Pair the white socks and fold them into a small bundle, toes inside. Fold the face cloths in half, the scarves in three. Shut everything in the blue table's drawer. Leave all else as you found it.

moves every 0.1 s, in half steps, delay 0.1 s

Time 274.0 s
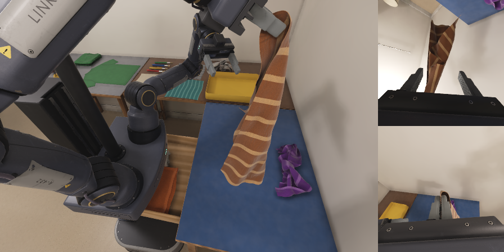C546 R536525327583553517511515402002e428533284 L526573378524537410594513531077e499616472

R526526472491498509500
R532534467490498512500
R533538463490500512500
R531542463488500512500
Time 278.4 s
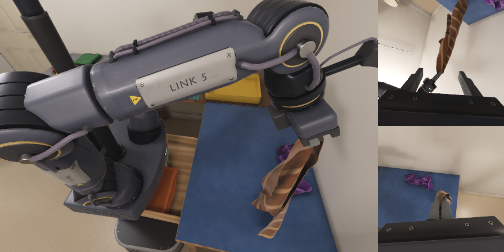C546 R555568303553585501501500400002e449535290 L526573378524537410594513531077e499616472

hold
hold
hold
hold
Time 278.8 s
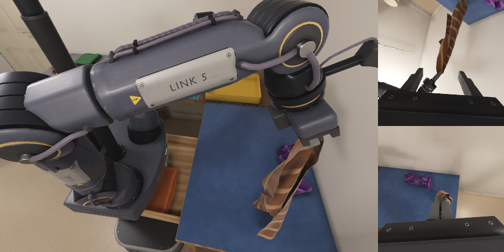C546 R555568303553585501501500400002e449535290 L526573378524537410594513531077e499616472

hold
hold
hold
hold
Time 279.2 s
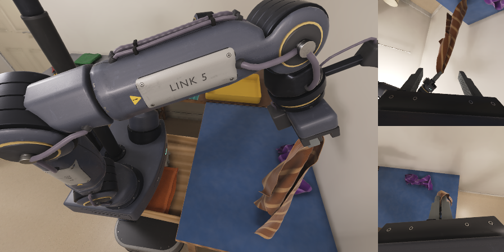C546 R555568303553585501501500400002e449535290 L526573378524537410594513531077e499616472

hold
hold
hold
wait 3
R498498500500504500500
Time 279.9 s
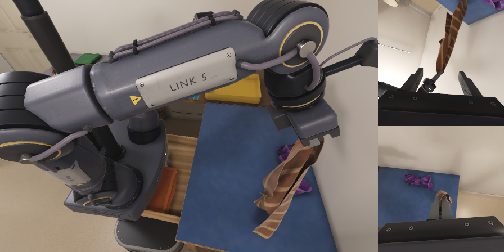C546 R555568303553585501501500400002e449535290 L526573378524537410594513531077e499616472

R496498503502510500500
R495496505504518501500
R493494505504522501500
R493494507504528501500
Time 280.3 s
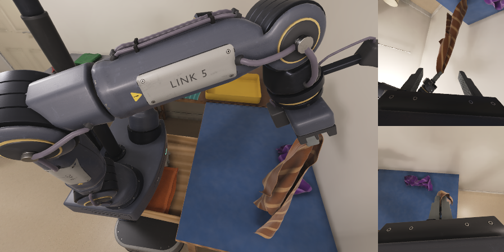C546 R555567304552585498492502400002e449534292 L526573378524537410594513531077e499616472

R493494509504532501500
R492492511507534503500
R491492509507534503500
R489494508507536503500
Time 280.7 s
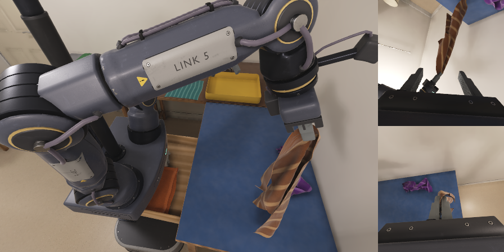C546 R554566306549586489470506405002e451534296 L526573378524537410594513531077e499616472

R489494510506536501500
R489496510506534501500
R490496512506534501500
R490496512508534503500
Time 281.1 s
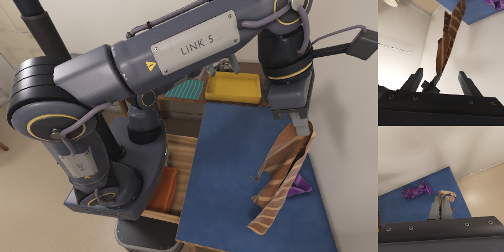C546 R552565309544588482446509416002e454534300 L526573378524537410594513531077e499616472

R489498510510534503500
R490498512514532500500
R490500514518528497500
R490500514522526497500
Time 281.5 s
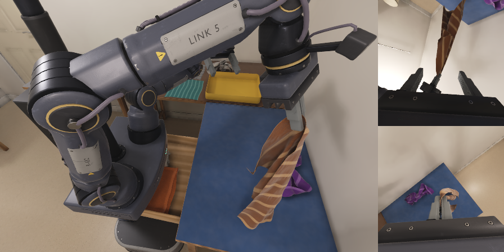C546 R551565312539590479428515432002e456535303 L526573378524537410594513531077e499616472

R490498514522528497500
R492498513522528497500
R492500515521528495500
R490498514521526495500
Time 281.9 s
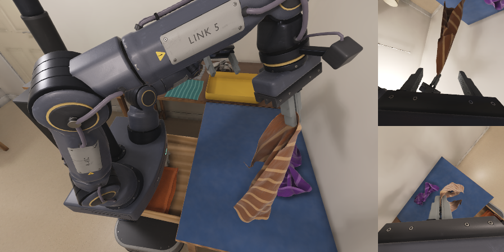C546 R550565315537592486417526451002e455534303 L526573378524537410594513531077e499616472

R488498514522526497500
R490500514522528497500
R492500513522528497500
R492498513521528495500
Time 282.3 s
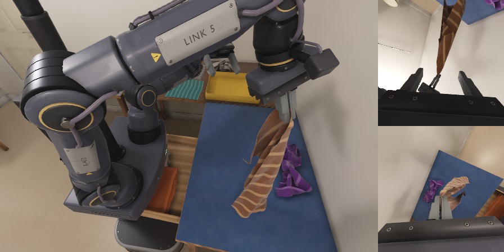C546 R548565318538592493410535473002e453534302 L526573378524537410594513531077e499616472

R490498514521528495500
R490498514522528497500
R492498515522526497500
R492498511520524497500
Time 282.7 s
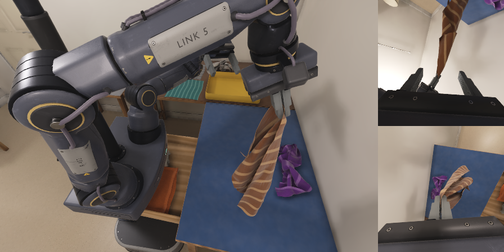C546 R547565321539592499408539498002e451533301 L526573378524537410594513531077e499616472

R491498509516520498500
R493498505512514498500
R495498505508510499500
R496498503504506497500
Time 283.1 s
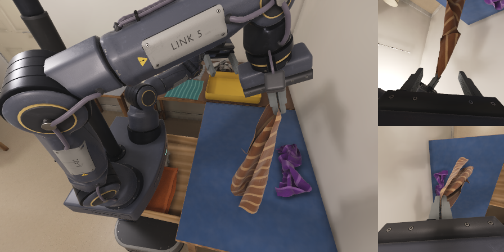C546 R546565323541591504409540514002e449533301 L526573378524537410594513531077e499616472

R498498500502502498500
hold
hold
hold
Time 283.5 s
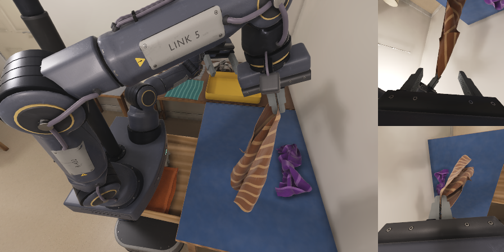C546 R546565324542591504410541516002e449533301 L526573378524537410594513531077e499616472

hold
hold
hold
hold
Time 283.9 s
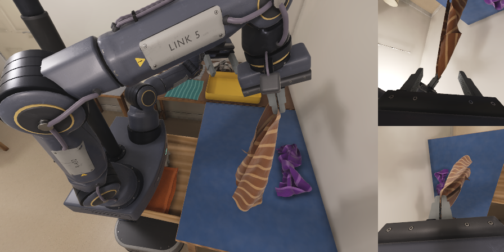C546 R546565324542591504410541516002e449533300 L526573378524537410594513531077e499616472

hold
hold
hold
hold
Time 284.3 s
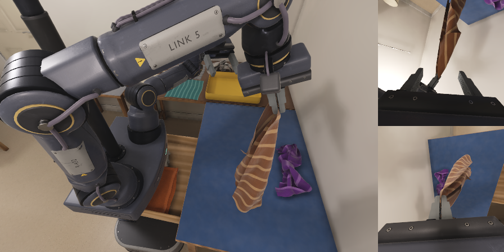C546 R546565324542591504410541516002e449533301 L526573378524537410594513531077e499616472

hold
hold
hold
hold
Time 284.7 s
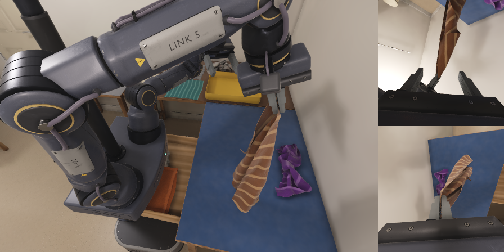C546 R546565324542591504410541516002e449533301 L526573378524537410594513531077e499616472

hold
hold
hold
hold
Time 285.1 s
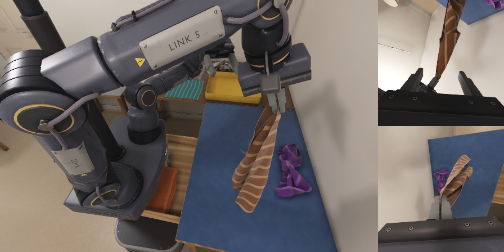C546 R546565324542591504410541516002e449533301 L526573378524537410594513531077e499616472

hold
hold
hold
hold
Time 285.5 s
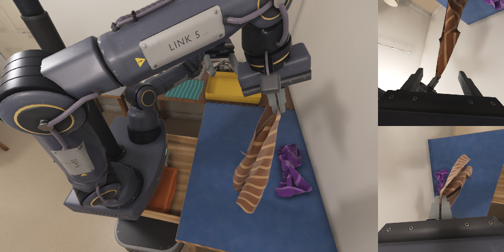C546 R546565324542591504410541516002e449533301 L526573378524537410594513531077e499616472

hold
hold
hold
hold
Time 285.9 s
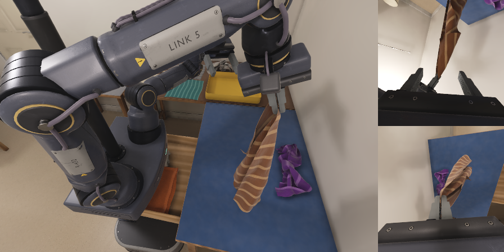C546 R546565324542591504410541516002e449533301 L526573378524537410594513531077e499616472

hold
hold
hold
hold
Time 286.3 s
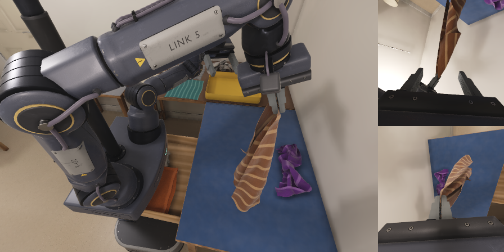C546 R546565324542591504410541516002e449533301 L526573378524537410594513531077e499616472

hold
hold
hold
L496500499500500502500
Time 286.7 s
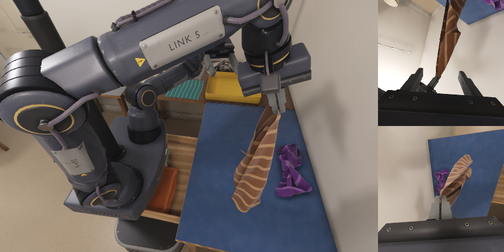C546 R546565324542591504410541516002e449533301 L526573378524537410594513531077e499616472

L495504497501500506500
L495508493502498512500
L495514491501498518500
L492518489500498526500
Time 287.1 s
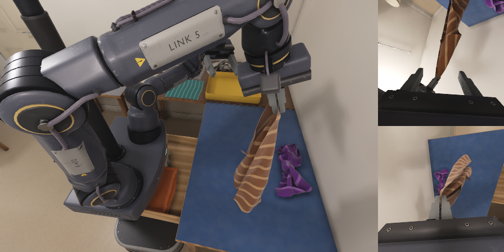C546 R546565324542591504410541516002e449533301 L526574378523539411593519532077e499615472

L492524487501496534500
L489530483502494542500e493486507
L488536484503492548500
L486540484506490556500
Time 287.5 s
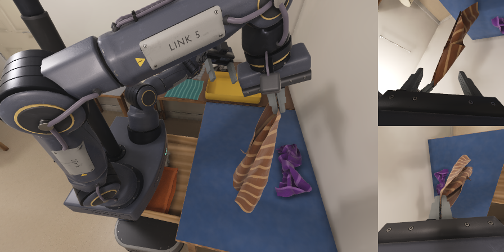C546 R546565324542591504410541516002e449533301 L525580375515544412584542535077e498614474

L486544484507488564500
L486546486508484568500e489478508
L484550488509480575500e485476510
L484550490512476581500
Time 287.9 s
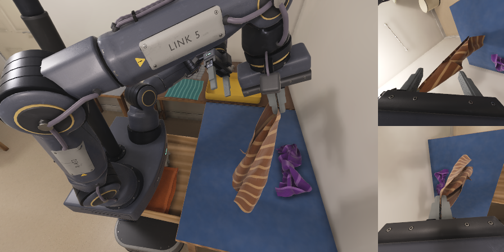C546 R546565324542591504410541516002e449533301 L522590372500552415551573545077e495610475

R496498499 L484548490514474585500
L485552494517468588500
L484552498519464592500
L486552502522462598500
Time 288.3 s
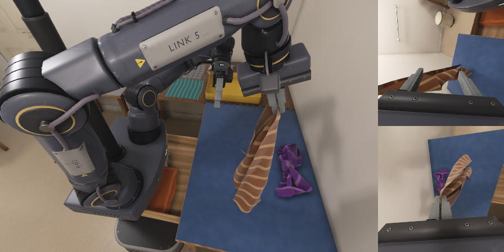C546 R546565324542591504410541516002e449533301 L520601371483556419489581558077e493605477

L488548504525458600500
L493546507527454603500
L495544511530452607500
L498542514530450607500
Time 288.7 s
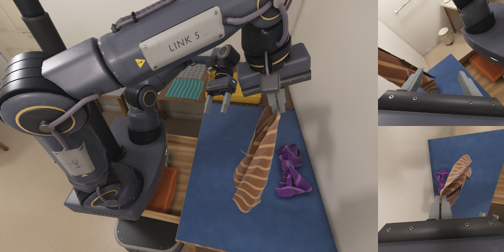C546 R546565324542591504410541516002e449533301 L518612372468551420424537554077e490600478

L502542516532448609500
L507540519534448606500
L511540523534446608500
L516538526532446607500
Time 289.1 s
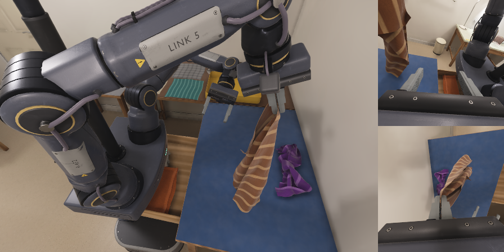C546 R546565324542591504410541516002e449533301 L519621376462541417412458520077e485593479

L520538529530446607500
L523538535527446605500
L526536539525446601500
L526536541522448598500
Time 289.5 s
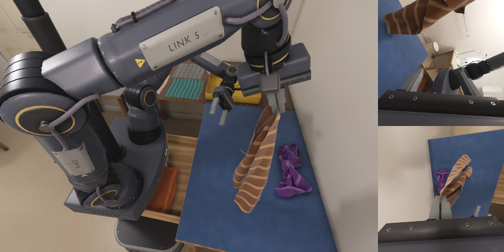C546 R546565324542591504410541516002e449533301 L524629383468531410467408480077e482587479

L529536544520448598500
L529536548515448593500
L528534551513450587500
L524534553510452581500
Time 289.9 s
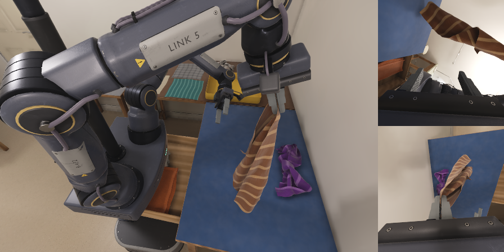C546 R546565324542591504410541516002e449533301 L531637393484526405543415470077e479582479

L524532553507454576500
L522530553506456570500
L518526552503460562500
L515522550500464555500
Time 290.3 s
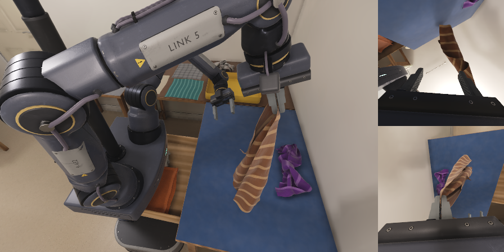C546 R546565324542591504410541516002e449533301 L536644404502526404588453489077e476578479

L513520547499466549500
L510518541500470542500
L507516535499474535500
L504512530498478529500
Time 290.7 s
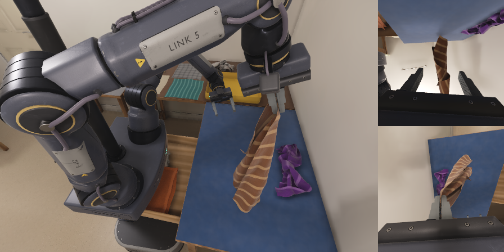C546 R546565324542591504410541516002e449533301 L539648414515529405598485512077e474576479

L501508524499484520500
L500504514500490514500
L501502508499494508500
hold
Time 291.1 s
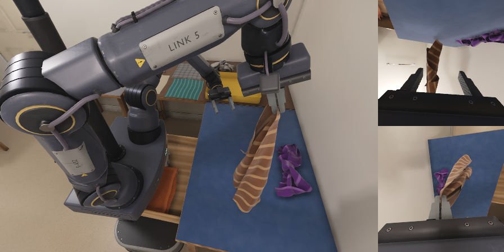C546 R546565324542591504410541516002e449533301 L540650419522530407597500523077e473575478

hold
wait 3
L495498497
hold
hold
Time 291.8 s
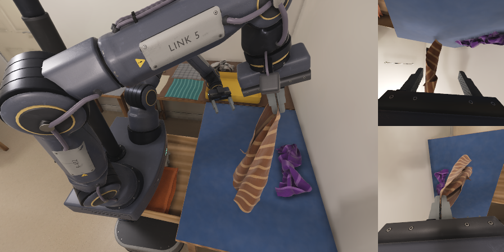C546 R546565324542591504410541516002e449533301 L540650419522530407597500523077e473575478

R498500498
R497506496
R495516495
R495524491
R495534491
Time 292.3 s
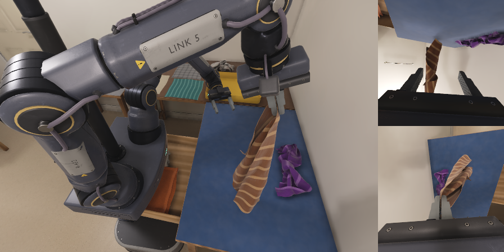C546 R546567324542591504410541516002e448533300 L540650419522530407597500523077e473575478

R497544492
R495552497502502500500
R496556503504504501500
R495554511508508503500
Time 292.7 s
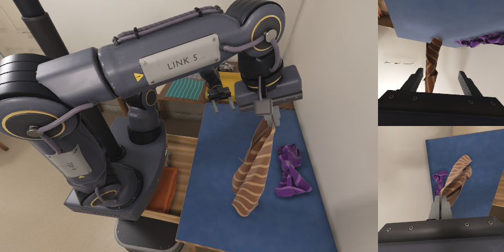C546 R545578323542591504410540517002e446533298 L540650419522530407597500523077e473575478

R497550523510510503500
R498546531512510500500
R499542536512510500500
R500540538510508503500
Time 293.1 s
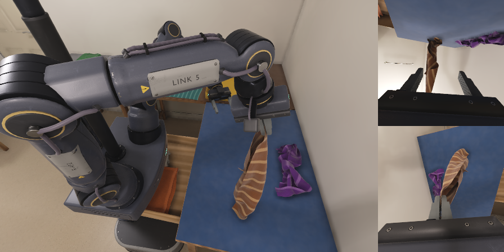C546 R546588328541591508411538526002e447533299 L540650419522530407597500523077e473576478

R502538542510508503500
R502536542512508502500
R500538542512510502500
R498538541510510503500
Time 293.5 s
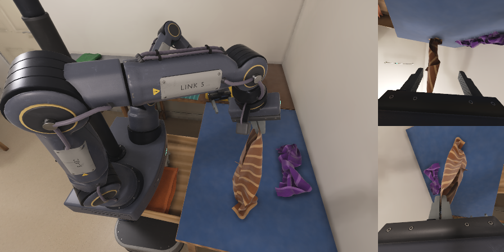C546 R547596337540591513412533534002e451534302 L540650419522530407597500523077e473575478

R498538543510510501500
R498538543510512503500
R498536543512512502500
R498536545510510503500
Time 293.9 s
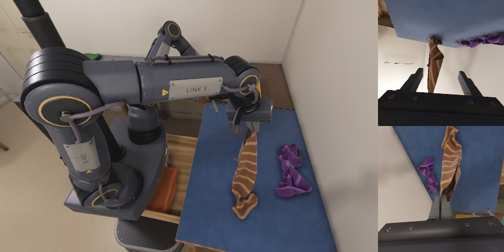C546 R547605346539591516415529544002e454534307 L540650419522530407597500523077e473575478

R497534547510510503500
R497530549510510503500
R499524549510508501500
R499520551506506501500
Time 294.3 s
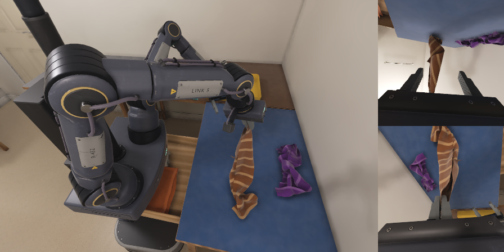C546 R547612357539590520418524552002e457535312 L540650419522530407597500523077e473575478

R500516553504504501500
R500514555
R501510546
R501506538
